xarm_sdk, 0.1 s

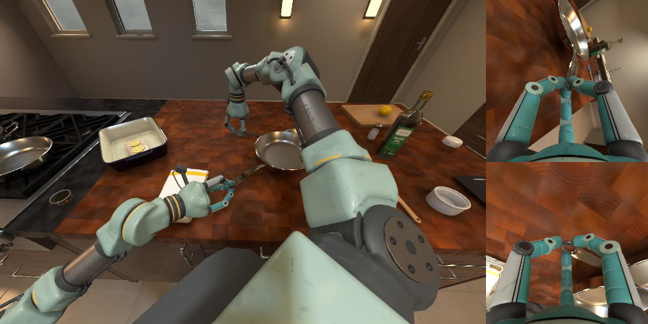R 587 -493 81, 0 0 -100, -71 -71 0, 22, tips 0 -18 145, 17 10 145, -16 9 146. L 345 -244 116, -5 -95 -30, -2 -30 95, 0, tips 0 9 145, 7 -5 145, -4 -5 145. Camera 88 -60 510, 54 -50 -68, -68 -73 0
right.set_servo_cartesian([587.5, -492.6, 80.9, 180.0, 0.1, -45.2])
right.set_gripper_position(129)
right.move_thumb(0.0, -17.7, 145.1)
right.move_index(17.3, 10.2, 145.3)
right.move_middle(-16.4, 8.8, 145.6)
left.set_servo_cartesian([345.5, -243.6, 116.0, 107.6, -0.2, -2.9])
left.set_gripper_position(1)
left.move_thumb(0.0, 9.4, 145.2)
left.move_index(6.6, -5.4, 145.5)
left.move_middle(-3.9, -4.9, 145.4)

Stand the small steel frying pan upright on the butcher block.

right.set_servo_cartesian([587.0, -492.7, 82.3, 179.9, 0.1, -45.0])
right.set_gripper_position(39)
right.move_thumb(0.0, -13.3, 143.2)
right.move_index(2.2, 3.3, 137.3)
right.move_middle(1.5, 8.6, 137.6)
left.set_servo_cartesian([345.7, -215.9, 115.9, 107.9, -0.3, -3.0])
left.set_gripper_position(30)
left.move_thumb(0.0, -2.6, 138.7)
left.move_index(-8.9, 5.1, 134.0)
left.move_middle(10.6, 6.1, 133.9)
